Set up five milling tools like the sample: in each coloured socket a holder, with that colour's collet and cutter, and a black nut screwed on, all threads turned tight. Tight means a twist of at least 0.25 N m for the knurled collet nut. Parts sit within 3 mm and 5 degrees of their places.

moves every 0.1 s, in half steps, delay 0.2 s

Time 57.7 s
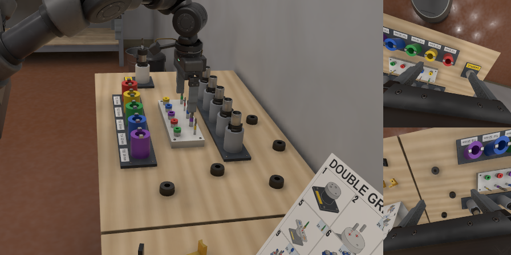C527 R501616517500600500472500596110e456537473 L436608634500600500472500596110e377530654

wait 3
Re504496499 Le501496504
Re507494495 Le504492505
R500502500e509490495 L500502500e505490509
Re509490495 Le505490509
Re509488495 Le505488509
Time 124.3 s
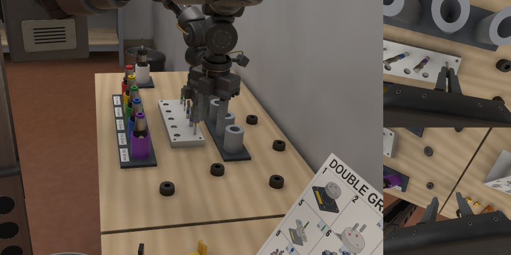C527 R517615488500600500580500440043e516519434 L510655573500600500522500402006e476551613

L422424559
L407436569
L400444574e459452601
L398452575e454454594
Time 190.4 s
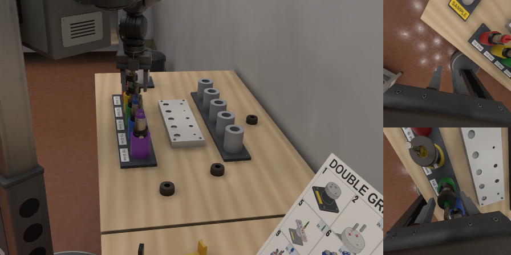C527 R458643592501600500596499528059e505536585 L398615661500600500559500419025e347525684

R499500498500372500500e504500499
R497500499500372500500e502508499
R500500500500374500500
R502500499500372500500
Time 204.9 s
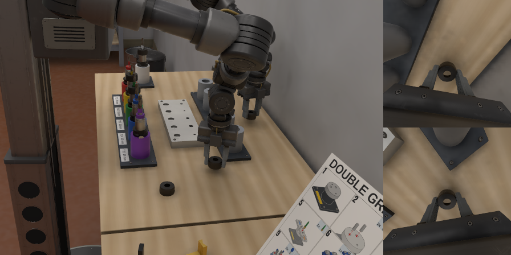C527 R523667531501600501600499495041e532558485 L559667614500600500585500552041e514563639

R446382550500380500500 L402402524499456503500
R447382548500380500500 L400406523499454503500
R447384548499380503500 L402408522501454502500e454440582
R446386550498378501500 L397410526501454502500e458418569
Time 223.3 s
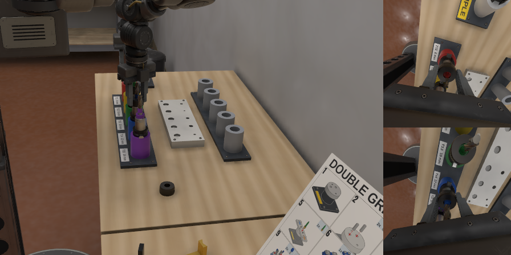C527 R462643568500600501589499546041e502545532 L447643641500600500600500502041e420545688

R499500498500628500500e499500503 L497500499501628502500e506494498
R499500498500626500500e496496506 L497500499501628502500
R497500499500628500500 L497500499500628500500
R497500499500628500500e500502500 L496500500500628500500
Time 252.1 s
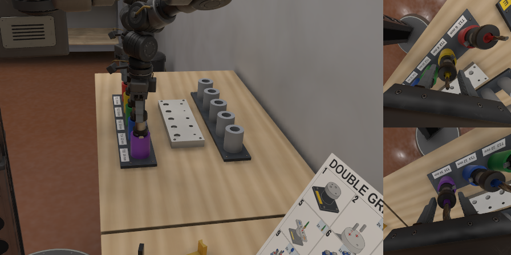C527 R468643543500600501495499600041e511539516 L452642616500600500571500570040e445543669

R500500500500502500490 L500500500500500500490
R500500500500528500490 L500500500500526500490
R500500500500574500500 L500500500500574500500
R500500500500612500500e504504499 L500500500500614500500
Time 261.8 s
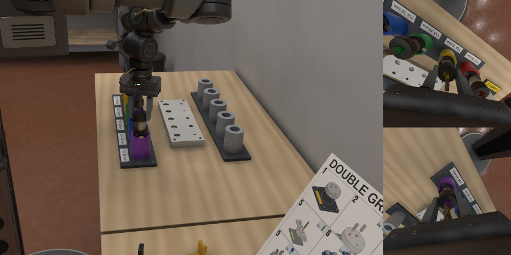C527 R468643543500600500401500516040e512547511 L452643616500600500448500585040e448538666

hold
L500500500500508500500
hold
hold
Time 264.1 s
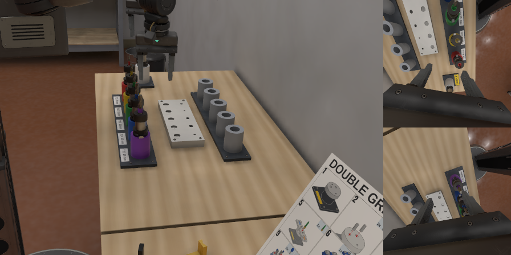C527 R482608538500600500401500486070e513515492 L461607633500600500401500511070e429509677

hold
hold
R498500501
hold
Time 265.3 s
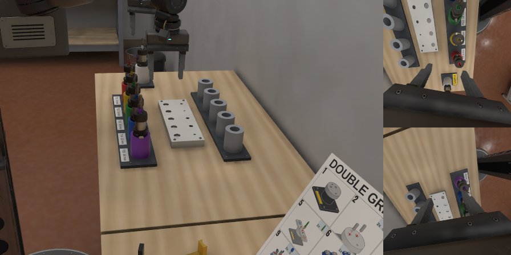C527 R486607537500600500401500483070e513514488 L462607633500600500401500511070e430509676

hold
hold
hold
hold
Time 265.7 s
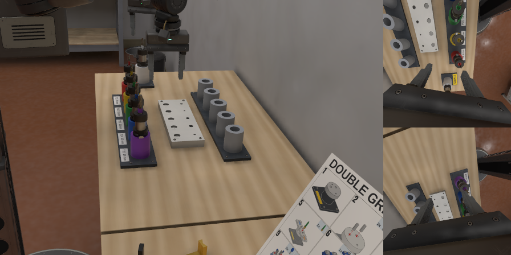C527 R486608537500600500401500483070e513514488 L462607633500600500401500511070e430509676

hold
hold
hold
hold
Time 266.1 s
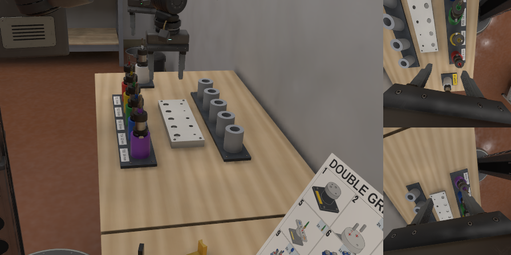C527 R486607537500600500401500483070e513514488 L462607633500600500401500511070e430509676

done
